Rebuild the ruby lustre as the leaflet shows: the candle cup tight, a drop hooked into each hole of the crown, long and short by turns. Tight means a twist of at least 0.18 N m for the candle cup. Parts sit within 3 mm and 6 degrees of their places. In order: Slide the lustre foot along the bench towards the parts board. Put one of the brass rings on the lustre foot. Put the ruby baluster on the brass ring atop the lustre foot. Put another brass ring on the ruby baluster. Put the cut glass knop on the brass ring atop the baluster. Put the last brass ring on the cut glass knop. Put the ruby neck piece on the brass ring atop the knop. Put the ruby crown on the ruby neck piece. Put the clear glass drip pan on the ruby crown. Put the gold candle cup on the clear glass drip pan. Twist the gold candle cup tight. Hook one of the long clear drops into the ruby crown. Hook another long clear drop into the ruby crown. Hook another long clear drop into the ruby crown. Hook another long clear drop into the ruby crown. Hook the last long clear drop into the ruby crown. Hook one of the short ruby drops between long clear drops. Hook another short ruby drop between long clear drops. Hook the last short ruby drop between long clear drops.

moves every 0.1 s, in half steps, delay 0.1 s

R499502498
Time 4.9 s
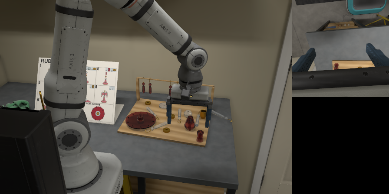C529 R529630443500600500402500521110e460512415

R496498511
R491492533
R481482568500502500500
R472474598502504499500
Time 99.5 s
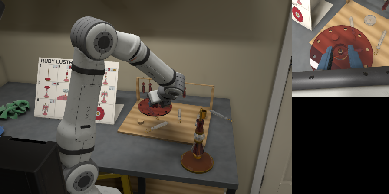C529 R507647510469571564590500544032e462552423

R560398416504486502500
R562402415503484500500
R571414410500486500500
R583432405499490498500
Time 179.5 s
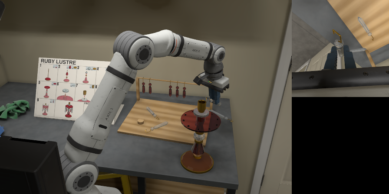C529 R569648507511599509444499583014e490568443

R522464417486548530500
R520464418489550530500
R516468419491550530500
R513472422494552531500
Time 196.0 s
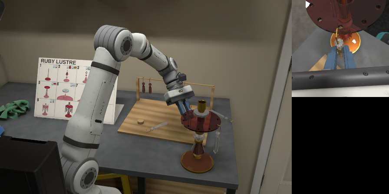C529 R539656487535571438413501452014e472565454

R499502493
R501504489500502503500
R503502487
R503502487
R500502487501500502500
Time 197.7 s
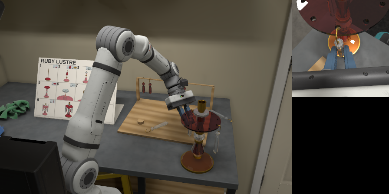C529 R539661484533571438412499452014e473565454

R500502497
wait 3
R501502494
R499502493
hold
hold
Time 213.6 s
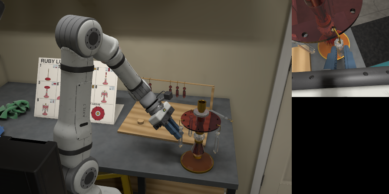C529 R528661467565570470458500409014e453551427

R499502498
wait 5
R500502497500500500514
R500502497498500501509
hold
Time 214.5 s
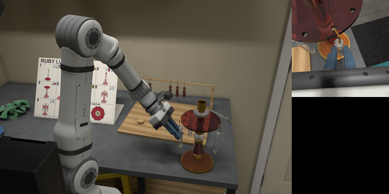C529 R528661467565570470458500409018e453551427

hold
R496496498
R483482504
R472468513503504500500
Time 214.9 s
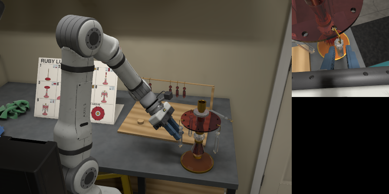C529 R527660467564570470458499409023e452551426

R470466517503512503500
R477478519503522503500
R491494520504536507500
R499504521506550508508
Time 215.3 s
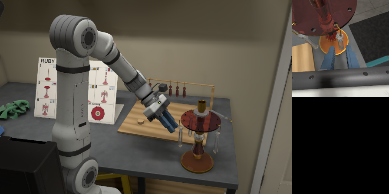C529 R522655471560572464449500414023e452551428

R506510526508562509500
R506512532510570510500
R505512535513572510500
R505510535514572507500
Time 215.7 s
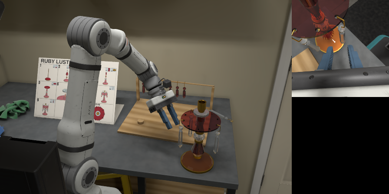C529 R522656478534578447416500446031e462556441

R507510536514572504500
R506512539514574504500
R508512540515574503500
R508510540516572500500
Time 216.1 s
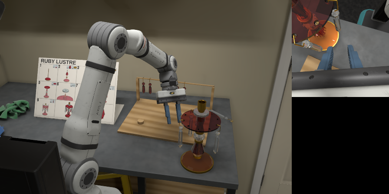C529 R524658486502584446400500495031e473563450

R509510542516572497500
R510512544515572496500
R513512544513574494500
R514512543512574493500
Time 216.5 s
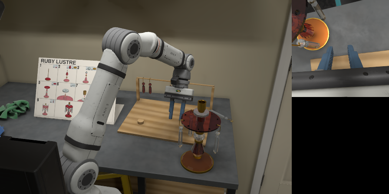C529 R526660496479589460411500546031e481568452

R517512543511574491500
R522514542509572492500
R522514542508572491500
R524514542507574489500
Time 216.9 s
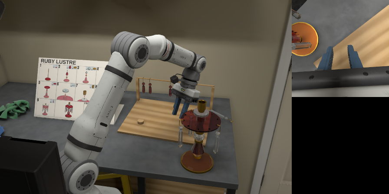C529 R530663505469593480446500584031e486571452

R526514541505574488500
R529516538503572487500
R531516537503572487500
R531516537501574489500
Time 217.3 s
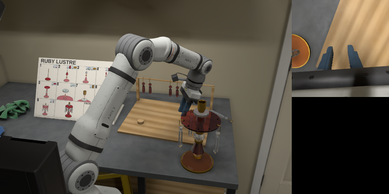C529 R535666514471596498496501600031e488572452

R531516537498574488500
R531516537498574488500
R532516536497574490500
R532514533495574491500
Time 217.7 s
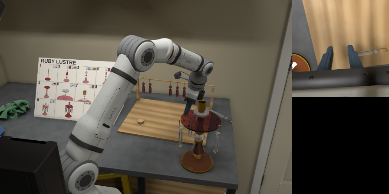C529 R542669522481598509547501588031e489574454

R532514533492574491500
R530516533492572491500
R530516533491572492500
R531516531491574495500
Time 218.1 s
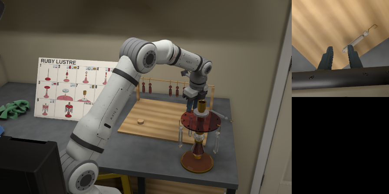C529 R548672529493599510585501553031e491578459

R530516530489574496500
R529514528490572498500
R527514527492568499500
R523512522492560499500
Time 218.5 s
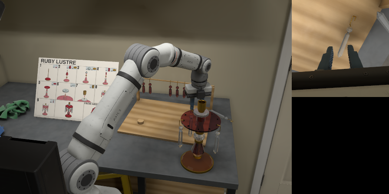C529 R555675536499600504600501503031e494586466

R516510516493546501500
R508506509497530500500
hold
hold
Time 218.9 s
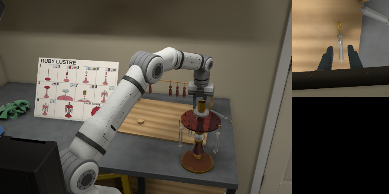C529 R558676540500600500597500474031e496591469

R497500497500500500500
hold
R496506493
R493522479
R492538468
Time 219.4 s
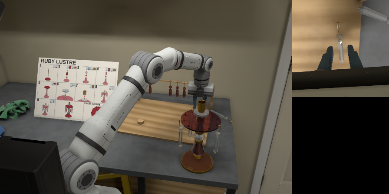C529 R558677539500600500597500474031e496590469

R490548466
R491548471
R493544479
R497536490
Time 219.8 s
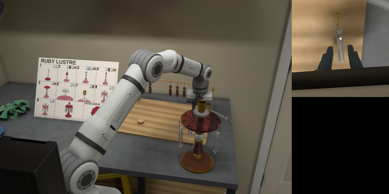C529 R556686533500600500597500474031e496589467

R499522496
hold
hold
R499500496500500500469
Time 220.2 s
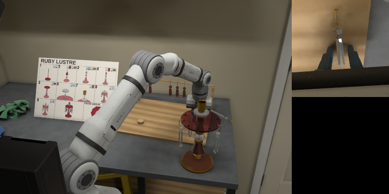C529 R556690533500600500597500474031e497590468

hold
hold
R499500498
hold
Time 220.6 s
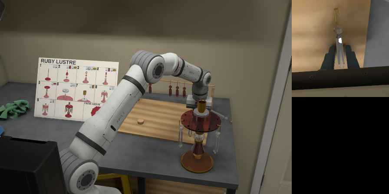C529 R556690533500600500597500474015e497590468

hold
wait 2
R498488491500496500500
R494478484500488500500
R487480469500478500500
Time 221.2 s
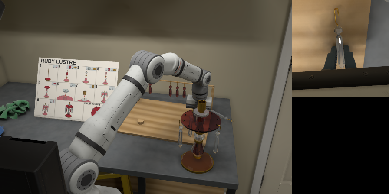C529 R556689532500600500597500476015e496588467

R480492457500468500500
R476496442500454500500
R471496431500444500500
R469494425500438500500
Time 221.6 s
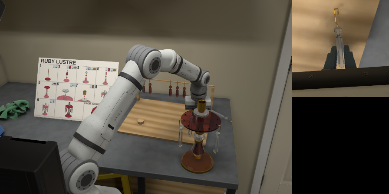C529 R552687523500600500600500503015e493580460

R470496426500440500500
R475498438498450501500
R482504453498462501500
R489518471498476501500
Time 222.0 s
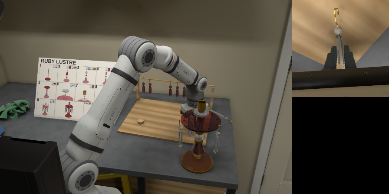C529 R546686510500600500591500541015e489573453

R493528482500488500500
R496524493
hold
hold
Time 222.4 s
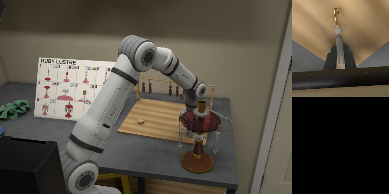C529 R545690507499600500588501548015e490573453

hold
hold
R499500498500498500516
hold
R500502497500500500500
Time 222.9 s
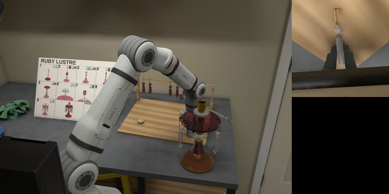C529 R545690507499600500587501549019e490573453

hold
R500498497
R499480498499500498500
R497464500495500497500
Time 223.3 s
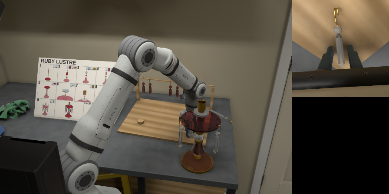C529 R545688507500600499588501548031e489573453

R495462504486500493500
R494472508477500488500
R490484513468500483500
R488492517460500476470
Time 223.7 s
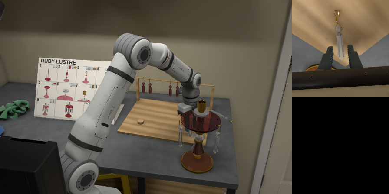C529 R544682509508598484588501548031e485572456

R487496521451500473500
R485494523447500471500
R485494523449500472500
R487492519456500475500
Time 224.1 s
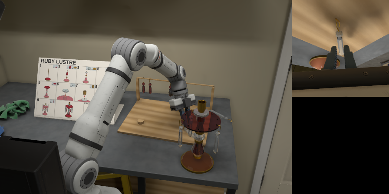C529 R541680514526584452588501548006e481581471

R490494513466500481500
R492496506477500488500
R496500501
hold
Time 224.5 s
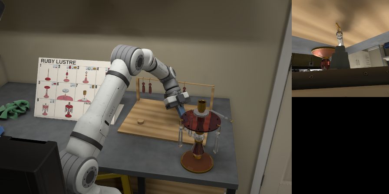C529 R540680516534571438588500548000e480588479

hold
hold
R507506481
R513512466
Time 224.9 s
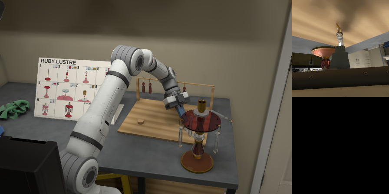C529 R540680516534571438588500548000e480588479

R517516455
R515520456
R512524467
R506524482
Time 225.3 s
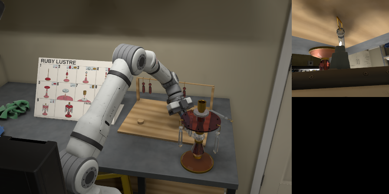C529 R543684507534571438588501548000e482586475

R509516498
R514508504
R519508507
R519508507
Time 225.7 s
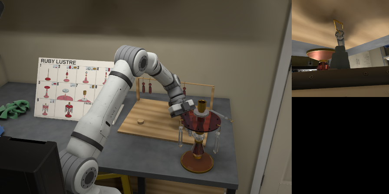C529 R545685508534571438588500548000e483588476

R519508507500498500500
R518506506
R510498502
R500488503
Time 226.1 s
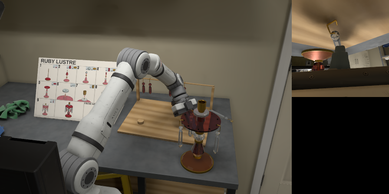C529 R549685510535570438587500549000e485590477

R488484510
R477486522500500500530
R476490528
R476492525
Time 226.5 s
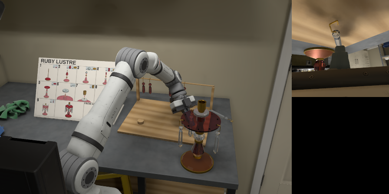C529 R546682514534571438587501549003e483591479

R485496513
hold
hold
hold
